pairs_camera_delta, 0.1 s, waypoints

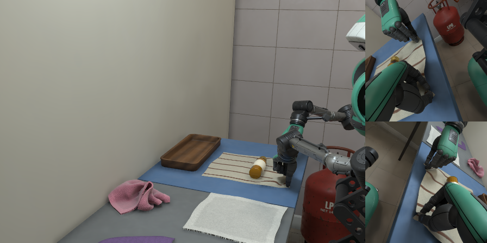R 433 151 1562, -2 97 25, -55 20 -81, 0, tips 15 38 125, 17 51 126, 6 45 63, -10 43 56, -22 42 51. L 368 216 1397, -1 96 30, -20 29 -94, 0, tips 16 -40 122, 16 -60 123, 7 -44 67, -10 -41 60, -21 -40 54. Base. Camera 584, 2 -96 -26

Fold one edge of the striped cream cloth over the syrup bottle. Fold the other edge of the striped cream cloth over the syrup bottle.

R: position x=+0 y=+1 z=+0 rotation rx=-0.1 ry=-0.1 rz=+0.0 thumb thumb_x=+2 thumb_y=+23 thumb_z=-9 index index_x=+4 index_y=-21 index_z=-11 middle middle_x=+0 middle_y=+0 middle_z=+0 ring ring_x=-1 ring_y=+0 ring_z=+0 little little_x=+0 little_y=+0 little_z=+1 | L: position x=+0 y=-1 z=-1 rotation rx=-0.2 ry=+0.0 rz=+0.0 grip=+6 thumb thumb_x=-1 thumb_y=+7 thumb_z=+3 index index_x=-1 index_y=-5 index_z=+2 middle middle_x=+0 middle_y=+0 middle_z=+4 ring ring_x=+0 ring_y=+0 ring_z=+3 little little_x=+0 little_y=+0 little_z=+2 | base forward=+1 left=+0 turn_left=+0.0
